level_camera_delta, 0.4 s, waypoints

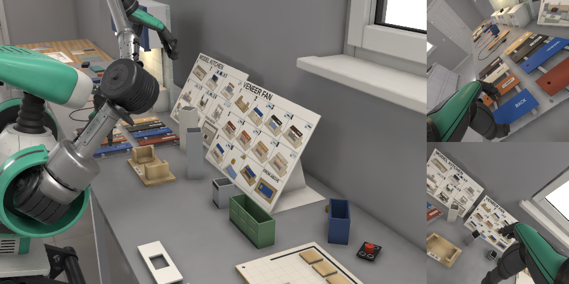R -172 280 1286, 0 100 0, 90 0 44, 96, tips 15 -12 123, 21 106 124, 4 106 125, -13 107 122, -28 104 102. L -382 632 1574, -1 100 -1, 40 0 -92, 60, tips 15 -9 124, 24 -84 125, 6 -85 125, -10 -40 66, -21 -39 60. Base. Camera 685, -1 38 92, 100 1 0

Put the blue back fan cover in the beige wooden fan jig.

R499500500 L501531499502498497501t500500500i500500500m500499500r500500500l500500500 B500500500
